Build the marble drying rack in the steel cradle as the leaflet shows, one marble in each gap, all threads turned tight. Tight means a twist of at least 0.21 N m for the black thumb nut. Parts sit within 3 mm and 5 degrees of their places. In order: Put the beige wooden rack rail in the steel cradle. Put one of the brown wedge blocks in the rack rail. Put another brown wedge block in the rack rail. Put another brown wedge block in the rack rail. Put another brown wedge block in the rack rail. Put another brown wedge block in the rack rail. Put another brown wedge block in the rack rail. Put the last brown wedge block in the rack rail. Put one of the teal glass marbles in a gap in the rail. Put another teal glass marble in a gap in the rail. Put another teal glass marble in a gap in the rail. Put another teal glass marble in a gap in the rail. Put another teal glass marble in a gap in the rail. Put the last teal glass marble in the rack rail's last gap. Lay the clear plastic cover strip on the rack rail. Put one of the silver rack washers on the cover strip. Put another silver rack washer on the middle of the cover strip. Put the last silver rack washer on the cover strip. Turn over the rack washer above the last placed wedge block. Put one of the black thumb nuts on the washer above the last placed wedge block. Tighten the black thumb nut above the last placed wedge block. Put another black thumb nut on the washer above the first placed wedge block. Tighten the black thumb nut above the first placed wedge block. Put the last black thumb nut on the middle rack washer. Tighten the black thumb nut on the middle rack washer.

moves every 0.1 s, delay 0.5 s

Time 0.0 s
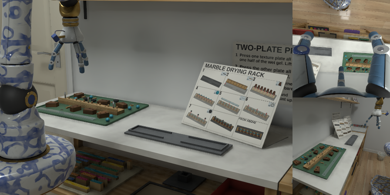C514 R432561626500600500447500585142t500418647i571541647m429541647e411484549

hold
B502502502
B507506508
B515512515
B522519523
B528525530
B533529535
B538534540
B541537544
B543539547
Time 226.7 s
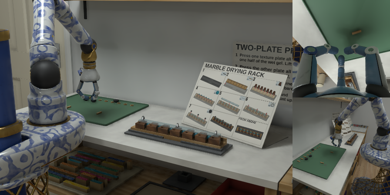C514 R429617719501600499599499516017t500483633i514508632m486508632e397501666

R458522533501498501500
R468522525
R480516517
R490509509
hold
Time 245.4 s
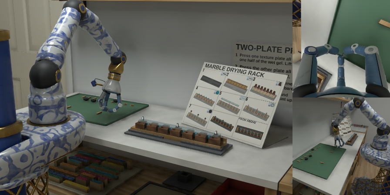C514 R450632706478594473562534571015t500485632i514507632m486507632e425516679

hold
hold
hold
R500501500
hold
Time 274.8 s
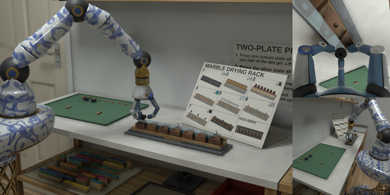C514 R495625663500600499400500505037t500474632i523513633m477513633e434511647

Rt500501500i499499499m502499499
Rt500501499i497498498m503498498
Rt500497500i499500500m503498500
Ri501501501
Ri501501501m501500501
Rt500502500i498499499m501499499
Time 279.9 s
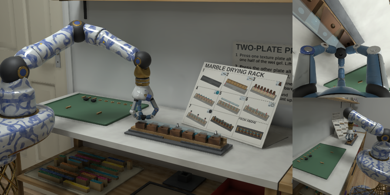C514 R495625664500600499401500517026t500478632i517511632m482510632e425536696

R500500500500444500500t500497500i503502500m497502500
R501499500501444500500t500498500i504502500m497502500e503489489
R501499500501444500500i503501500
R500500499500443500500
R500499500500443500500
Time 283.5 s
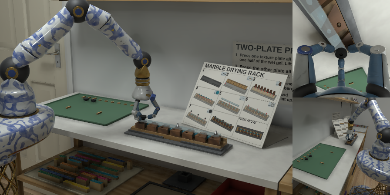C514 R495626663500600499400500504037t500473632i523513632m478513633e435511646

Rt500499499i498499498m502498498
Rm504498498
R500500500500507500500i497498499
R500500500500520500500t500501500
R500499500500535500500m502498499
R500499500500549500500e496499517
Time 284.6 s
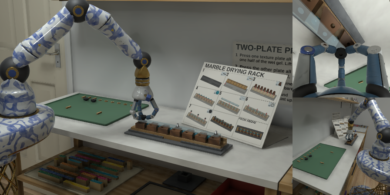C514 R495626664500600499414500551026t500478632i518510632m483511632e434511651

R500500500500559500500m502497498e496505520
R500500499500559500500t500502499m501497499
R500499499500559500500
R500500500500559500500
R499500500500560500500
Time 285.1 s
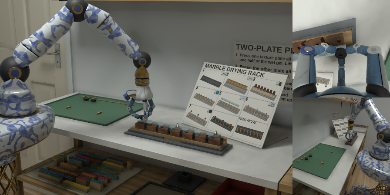C514 R496625664500600499496501600026t500478632i517510632m483511632e432512660

R499500500499559500500
R499500500499559500500i499499500e497509521
R500499501500559500500
R500500501500559500500
R500500500500559500500
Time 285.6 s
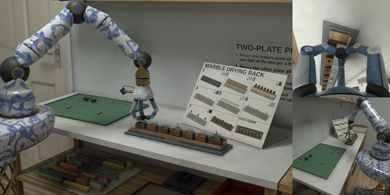C514 R496625663500600500588500548026t500478632i517510632m483510632e430515670

R500500500500559500500
R500500500499559500500e496513518
R500500500499559500500
R500500501499559500500
R500500500500559500500
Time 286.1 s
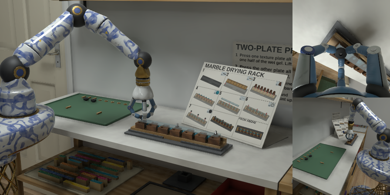C514 R496625664500600500582500443026t500478632i517510632m482510633e429520679

R500500500500559500500e497514515
R500500500499559500500
R501500501499559500500
R501500501499560500500
R501500500500559500500
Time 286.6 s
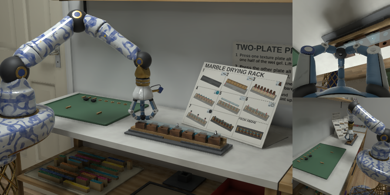C514 R496625664500600500474500403026t500478632i517510632m482511633e427526687

R500500500500559500500m502496498e499515510
R500500500499546500500
R500500500499522500500i499500499m503496497
R500500499500506500500i498500499m503498498
hold
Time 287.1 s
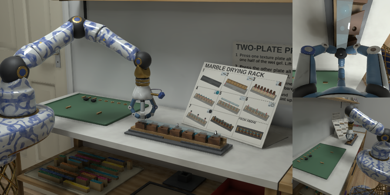C514 R496625664500600500402500480026t500479632i517511633m482511633e426533694

hold
R500500499500494501500t500500499i499500500m501499500
R500499500500485501500t500499500i500499500m500499500
R500499500500467500500i501500500m499501500
R500499499501451500500t500498501i502501500m499502500e501490493
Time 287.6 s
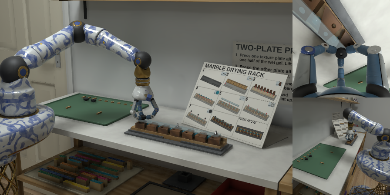C514 R496625664501600499403501522026t500479632i518510633m482509632e425537696

R500499499501443500500t500497500i502501499m498502499
R500500500501441500500t500497500i503501499m498502499
R500500500501441500500t500497500i503502500m497502500
R501499500500441500500
R501499500500441499500m498502501e501488489
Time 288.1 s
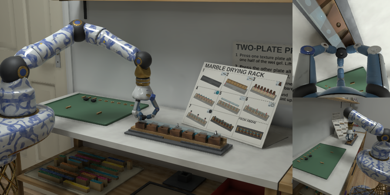C514 R496625664500600499403500476028t500478632i519511633m480509633e426534694

R500500500501441500500
R500500500501441500500
R500499500500441500500
R499499500500441500500e502489487
R500500500501442500500
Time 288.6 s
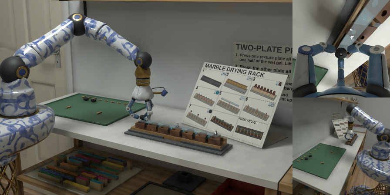C514 R496625664500600499478499403036t500474632i522513633m477512632e427526688

R500500500501441500500
R499500499500441500500
R500500500500442500500
R500500500500445500500
R500500500500465500500
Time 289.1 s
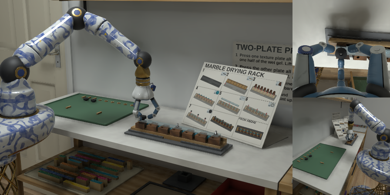C514 R496625664500600499570499428037t500474632i523513633m477513633e428520679

hold
hold
hold
hold
hold
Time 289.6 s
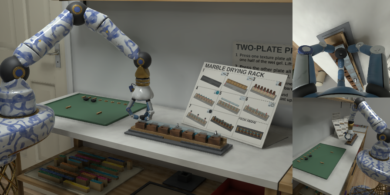C514 R496625664501600499596500526037t500474632i523513633m477513633e430515671

hold
R499500500
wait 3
Rt500506500i495497500m505498500
Rt500511500i491494500m510495500
Rt500502500i497498499m503499499
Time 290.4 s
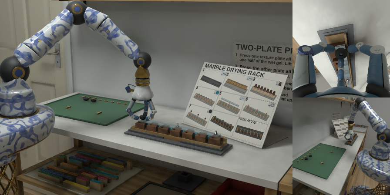C514 R496626664500600499596500527037t500474632i523513633m477513633e430515671

Rt500499501i500499500m501499500
Rt500499499i497499498m502498498
Ri496498498m504498498
R500499500500507500500e499503505
R500499500500520500500t500501499
R501499500500534500500
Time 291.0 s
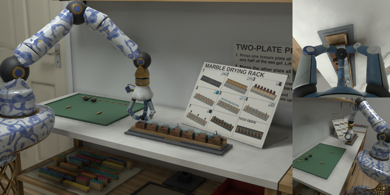C514 R496626664500600499596500527028t500478633i519511633m481511633e430515671

R500499500500547500500m503497499
R500500500500555500500
R500500500500557500500i498499499m502496498
R500499500500557500500e497511518
R500499500499556500500m501497498
R500500501499556500500
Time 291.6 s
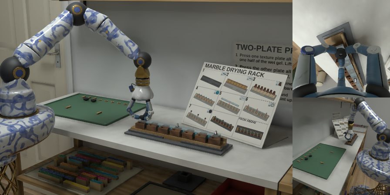C514 R496625664500600499600500490026t500478632i517510632m483511632e429518675

R500500501500556500500m501497498
R500500501500556500500
R500500501499557500500
R499500501499557500500e496514516
R500500501499557500500
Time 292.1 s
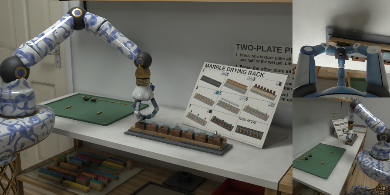C514 R496625664500600499530499405025t500478632i517510632m483511633e428523684

R500500500499556500500
R499500500500556500500m503498499
R500500501500544500500e497511509
R500501500499521500500
R500500500500506500500
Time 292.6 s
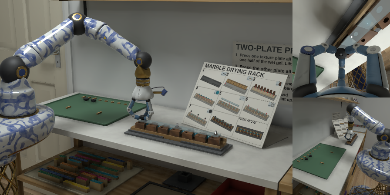C514 R496625664500600499431500427026t500479632i518508632m482510632e426530691

R500500500
Ri496499499
hold
Ri497499499m502498499
R500500500500495500500i499500500m501499500
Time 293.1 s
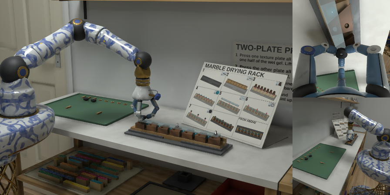C514 R496625664500600500402500480026t500479632i519509632m483511632e426534694

R500499500500488500500t500499500i500501500m499500500
R500499500500473500500i501501500m499501500
R500500500500457500500t500498500i502501500m498501500
R501499500500449500500t500497500i503501500m498502500
R501499500500446500500t500496500i504501499m497502499e502490491
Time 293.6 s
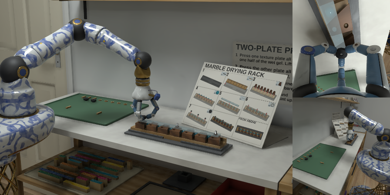C514 R496625664500600500403500477026t500479632i519508632m482511632e426534694

R500499500500446500500i503502500m497502500
R500500499501446500500i502502500
R500500499501446500500
R500500500500447500500t500500501i500501500
R500500500500465500500i500501500e501495494
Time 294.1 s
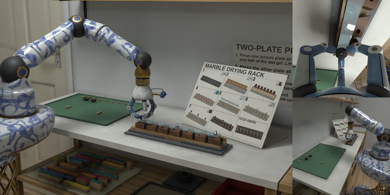C514 R496625664500600499437500422031t500476632i521510633m480512633e426529690

R500500500500486500500
hold
hold
R499500499
hold
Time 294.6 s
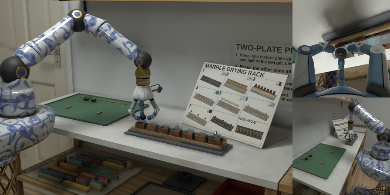C514 R496625664500600499530499404037t500474632i523512633m478513633e428523684

hold
hold
Rt500506500i495498500m505497500
Rt500511500i490495500m509494500
Rt500502499i497499499m503498499
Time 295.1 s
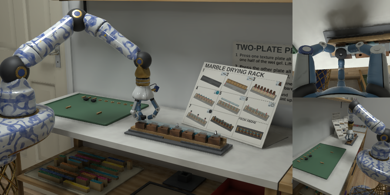C514 R496625664500600499535499406037t500474633i523513633m478513633e427523684

Rt500503497i495497496m505497496
R500500499t500505495i492495493m508495493
Rt500504497i495497496m506497496
R500500500500501500500t500506498i494497498m506496497
R500500500500503500500
R500501500500512500500
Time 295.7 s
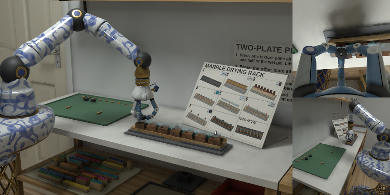C514 R496625664500600499535499406027t500478633i518511632m482511632e427523684

R500502500500526500500
R500502499500536500500t500505497i493496496m506495496
R500502499500540500500t500506497i492496496m507494496
R500502500500540500500t500507496i491496495m508493495
R500502500500540500500t500508496i490497495
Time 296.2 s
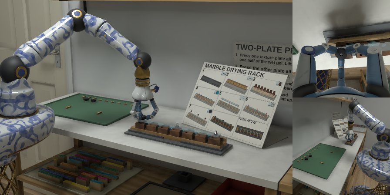C514 R496626664500600499522499402024t500480632i517510631m483510631e427524685

R499501500500540500500m507491495e498512511
R499501500499540501500i490500496
R499501500499532501500
R499501500500516500500i489502496m505489495
hold
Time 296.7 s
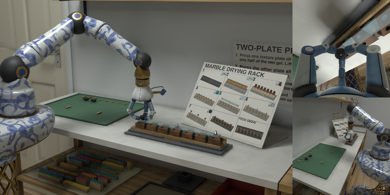C514 R496626664501600500458500409023t500480632i518506631m485512631e427528689

hold
R499501500500511500500i488503496m504487495
R499501500500522500500
R499501500500526500500
R499502501500524500500i487504496m504486494
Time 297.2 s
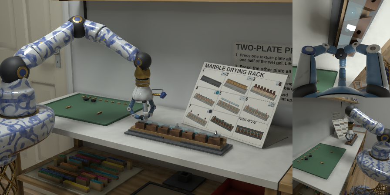C514 R496626664500600499424500435023t500480632i518505630m485513631e426531692

R499501501500516500500
Ri487506496
hold
hold
R499500501t500504498i494501498m504495497
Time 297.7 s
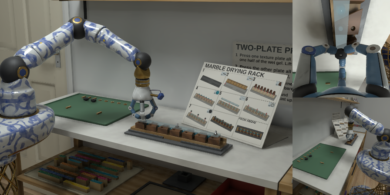C514 R496626664501600500406501465023t500480632i518505631m485512631e426533693

R499499501t500501500i500499500m501500500
Rt500499500i501500500m499500500
R499498500t500498500i501502500m498500500
R499492500t500498500i501503500m497500500
R500485500t500497500m497501500
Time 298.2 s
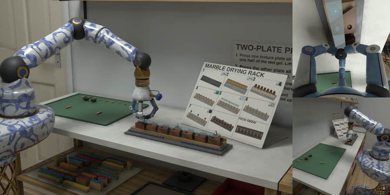C514 R496626664501600500406501467023t500480632i518506631m485512631e426533693

R500482500t500495499i503505500m495501500
R500484500t500496500i503505501m495501501
R500490500i502505501m496500501
Ri501503501m497500501e500503502
hold
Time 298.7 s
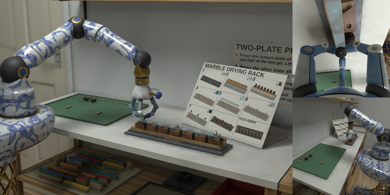C514 R495622664501600500405501468029t500477632i521507631m483514631e425531693

Ri500501500
R498499501500499500500i500501500
R492499512500492500500
R485499525500485500500
R477499537500478500500
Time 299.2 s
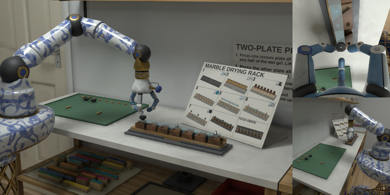C514 R495618664501600500405500468038t500473632i523513632m477514632e424530693

R472499545500473501500
R469499549500470501500
R470499549500470500500e467490513
R470499548500471500500e468492512
R470500548500471501500e471493509
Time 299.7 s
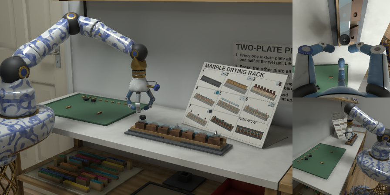C514 R489618674501600500414501449038t500473632i523513632m477514632e416526697

R470499548500470501500e473493506
R470499548500470501500e475495505
R470499548501471501500e476496504
R470499548501471501500
R470499548501471500500
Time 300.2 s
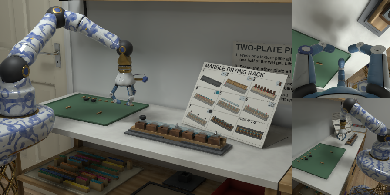C514 R471617703501600499459500409038t500473632i523513632m477514633e399521703

R470499548501471500500
R470499548501471500500
R470499549500470501500
R470499548500471501500
R470499548501471501500
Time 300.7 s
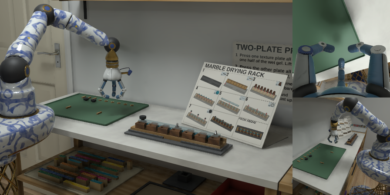C514 R456617726500600499508499400038t500473632i523513632m477514633e386519706

R470499548502471500500e491512509
R471500548501471500500
R471503548501471500500
R472507547501471501500
R472515547501471501500
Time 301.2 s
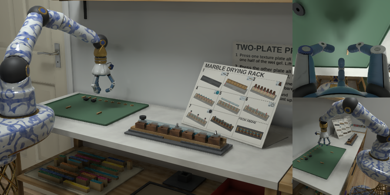C514 R438616756500600499564499423038t500473632i523513632m477514633e380522709

R473522545502473501500
R479522536502479500500
R486517524501486500500
R493509512501493501500
R499503504
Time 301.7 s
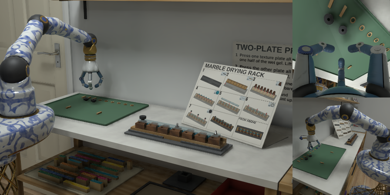C514 R423620779500600499593499464038t500473632i523513632m477514633e379534715

R501500500501500500500
R500500500501500500500
hold
R501501499
R501508499
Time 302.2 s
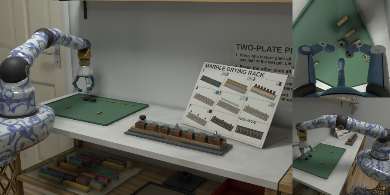C514 R416627790500600499599500486038t500473632i523513632m477514633e382547719

R500516500
R500520500
R500521500
R500517500
R500514500
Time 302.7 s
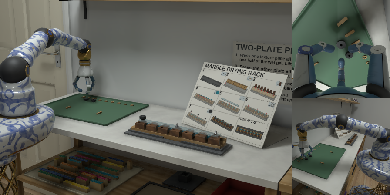C514 R416629790500600500599500487038t500473632i523513632m477514633e381547719

R500507500
hold
hold
Rt500503500i498499500m502498500
Rt500508500i493496500m507495500
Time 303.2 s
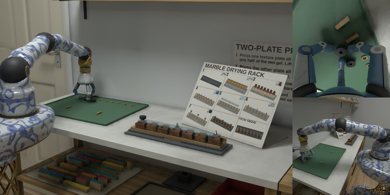C514 R416639790500600500599500487038t500473632i523513632m477514633e382552720

R500500500t500503500i497498500m503498500
Rt500502499i497498498m503498498
Rt500502498i496498497m504498497
Rt500503499i496498498
hold
R500496500
R500492500
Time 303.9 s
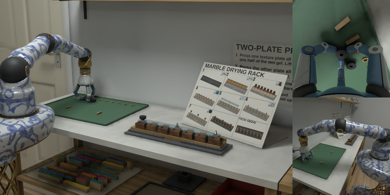C514 R416639790500600500599500487028t500478632i519511632m481511633e382552720

R500490499
R500489499
R500488500
R500488500
R500492500
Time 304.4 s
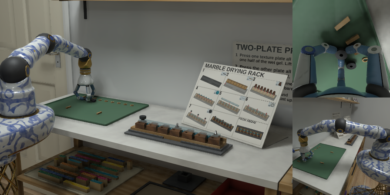C514 R416638790500600500599500487026t500479632i518510631m482510631e382551720

hold
hold
hold
R508499489500494500500t500502499
R517498477500487500500m502499500e497479494
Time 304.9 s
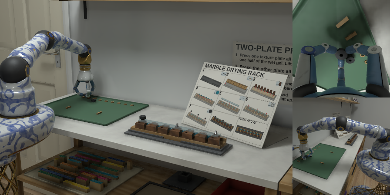C514 R416632790500600500599500487026t500479632i518510631m482510631e382548720

R526495464500480500500e500471491
R533494456500474500500
R536494452500472500500m503498499
R537494450500472500500m503498498
R537494450499471499500
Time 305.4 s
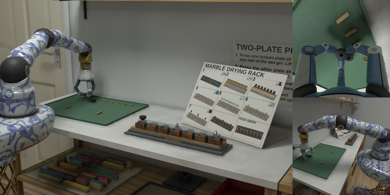C514 R421632784500600500600500500026t500480632i518510631m482511631e381544718

R537494450499471499500
R537494451499472500500
R537494451500472500500
R537494451500471500500e525485479
R537494451499471500500
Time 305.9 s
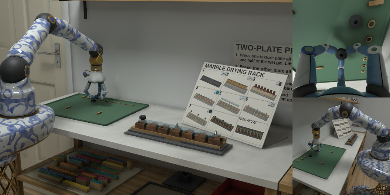C514 R439629760500600501589500545025t500480632i518510631m482510632e389526709

R538494452499472500500
R537495452500472500500
R537494451500472500500
R537494451500472499500
R537494452500472499500
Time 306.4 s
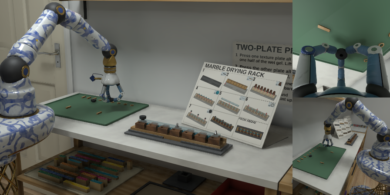C514 R459626733500600500553500585025t500480632i518510631m482510632e403516697

R537494451499471500500
R538494451499471500500
R537495451500472500500
R537495451500472499500e523506472
R537495451500472499500e522508472
